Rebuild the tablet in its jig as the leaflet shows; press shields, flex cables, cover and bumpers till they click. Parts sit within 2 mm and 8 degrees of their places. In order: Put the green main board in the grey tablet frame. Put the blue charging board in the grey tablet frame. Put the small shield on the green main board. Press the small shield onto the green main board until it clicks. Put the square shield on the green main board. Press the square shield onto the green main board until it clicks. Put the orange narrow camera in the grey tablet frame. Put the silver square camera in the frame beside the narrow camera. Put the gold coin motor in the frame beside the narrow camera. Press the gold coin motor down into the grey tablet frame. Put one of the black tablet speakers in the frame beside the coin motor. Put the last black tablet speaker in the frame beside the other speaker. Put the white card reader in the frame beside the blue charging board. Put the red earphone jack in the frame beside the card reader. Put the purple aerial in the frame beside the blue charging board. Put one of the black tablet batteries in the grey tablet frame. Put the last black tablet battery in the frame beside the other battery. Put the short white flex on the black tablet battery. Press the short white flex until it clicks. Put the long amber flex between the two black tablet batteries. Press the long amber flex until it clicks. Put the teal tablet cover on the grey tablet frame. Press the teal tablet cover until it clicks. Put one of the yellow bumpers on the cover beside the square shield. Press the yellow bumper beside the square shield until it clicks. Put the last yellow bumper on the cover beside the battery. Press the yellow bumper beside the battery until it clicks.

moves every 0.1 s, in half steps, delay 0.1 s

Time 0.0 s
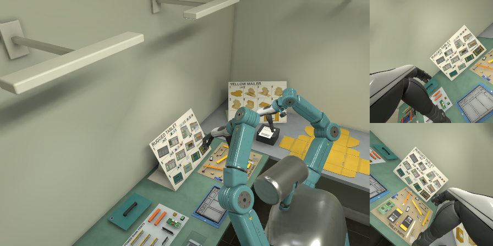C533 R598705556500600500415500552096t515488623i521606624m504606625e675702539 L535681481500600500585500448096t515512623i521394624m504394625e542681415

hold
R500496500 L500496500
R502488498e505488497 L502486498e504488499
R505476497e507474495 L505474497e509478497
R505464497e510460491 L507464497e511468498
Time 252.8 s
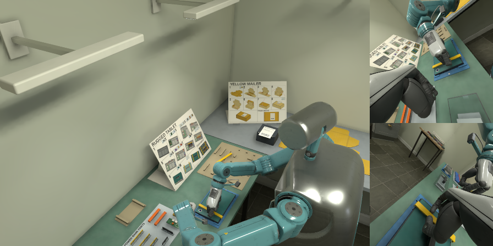C533 R532779480500600500446500416003t518533607i518558608m507545562e605748530 L504766459500600500487500401000t521456580i518452625m506456575e515689372

hold
R497502504498496500500
R495504505496492497500
R495508505496492497500t499505497i501493497
R500510502498494498500t499504498i501495498
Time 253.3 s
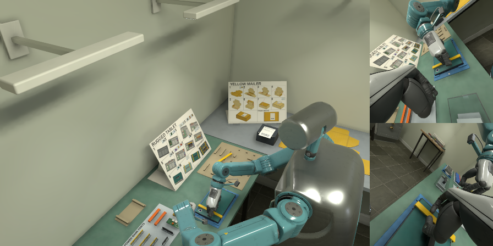C533 R532779480501600499449500414003t518533607i518558608m507545562e604747530 L504766459500600500487500401000t521456580i518452625m506456575e515689372

Rt500501499i501498499
Rt500499500i500501500
Rt500498500
Rt500497500i499502500
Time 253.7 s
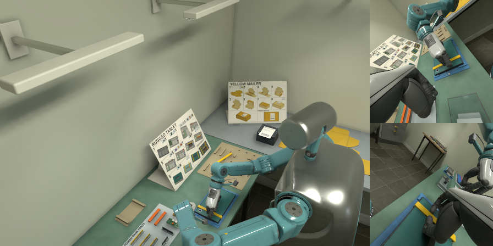C533 R532780480502600498451500413004t518533606i519558608m507545562e604747530 L504766459500600500487500401000t521456580i518452625m506456575e515689372

Rt500497500i499503500
Rt500496500i500504500
Ri500503500
hold
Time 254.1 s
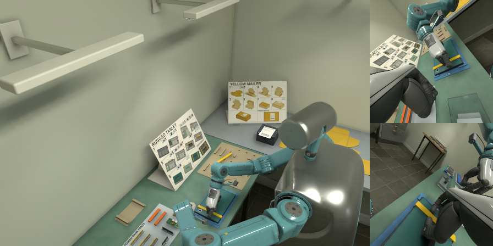C533 R532780480502600499451500413009t518529606i518562608m507545562e604747530 L504766459500600500487500401000t521456580i518452625m506456575e515689372

hold
hold
hold
R501480506500502500500i499502499m500499505 L514504513
R505460517500506500500t499500500m500499506 L526508527500498500500
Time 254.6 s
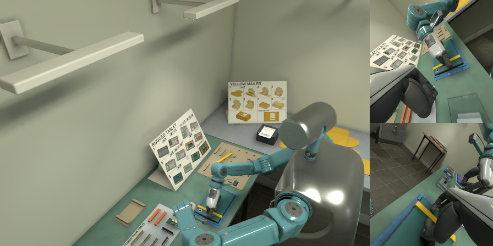C533 R532779481502600498450500413011t518528606i518563608m507545563e604747530 L505766459500600500487500401000t521456580i518452625m506456575e515689372

R514458551500520500500t499501500 L533510532504482501500e493504517
R523468583500534500500i500501500m500500506 L533510530508466499500e500522498
R528482598500540500500t500501500m499500506 L535510530512460500500e506548489
R530490598500540500500 L533508530514456500500e508562489
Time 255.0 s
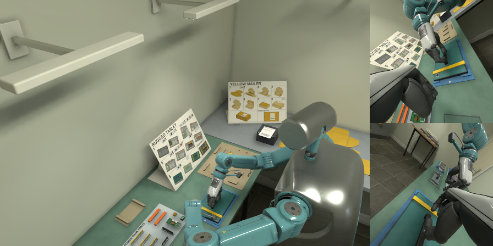C533 R536772495501600498434499425011t517528606i518565608m507544571e612747539 L513768466499600504506504400000t521456580i518452625m506456575e514693374

R529496602500544498500 L533510530514452502500e509570497
R533500615502552498500m500500501 L535512534515444505500e506578513
R536500626502558500500m500500501 L538510539517438507500e502582535
R539502632502564500500 L538510539517438509500e501584555
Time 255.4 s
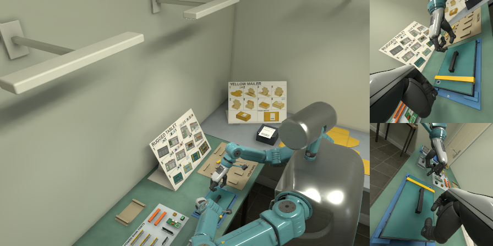C533 R543771519501600498411500454011t517529606i518565608m506544574e628749548 L520771473493599513543514411000t521456580i518452625m506456575e515709376

R539500632502566500500 L534508536516442511500e504580570
R539500630502568500500 L530508529512450510500
R537500630502568498500 L526508525509464508500
R537500632502568498500 L521512520503482505500
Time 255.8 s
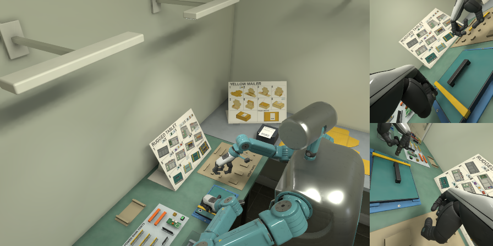C533 R551771547500600499400500502011t517529606i518565608m506544574e642748553 L527772480482597518570525433000t521456580i518452625m506456575e517724390

R537502632502566498500 L512514514
R537502630502564500500 L505514507
R536504624502560500500 L502512500500500500500
R534508613502556498500 L500510498
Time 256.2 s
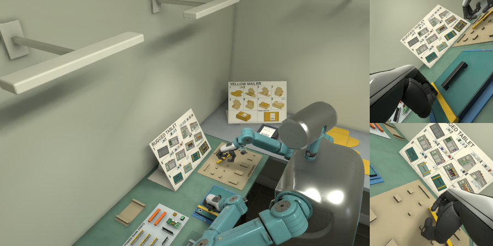C533 R559771574499600499412500547011t517529606i518565608m506544574e649747556 L528775482481597518571526435000t521456580i518452625m506456575e518727394

R528514596500552498500 L500510498
R519520570500548498500 L500512498i500501500
R511522542502536498500 L500514498
R505514519502520500500 L500518498
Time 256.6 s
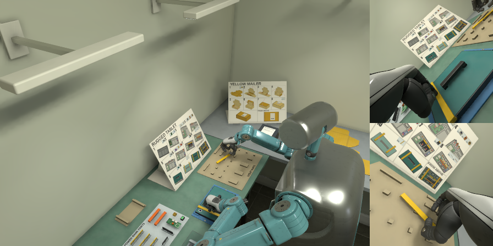C533 R564775590500600500432500573011t517529606i518565608m506544574e648747555 L528775482480596519571527435000t521456580i518452624m506456575e519727393

L500522498i499500500
L501524496
L501526496
hold
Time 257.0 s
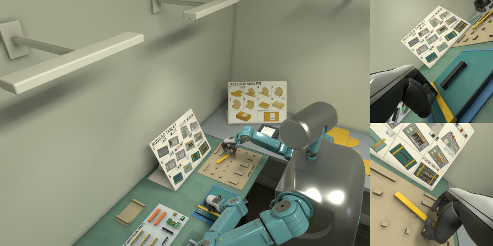C533 R564775590500600500434500575011t517529606i518565608m506544574e648748554 L528776482480596520571528436000t521456580i517453624m506456575e519728393

L501526496i499499500
hold
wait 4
R497502504
hold
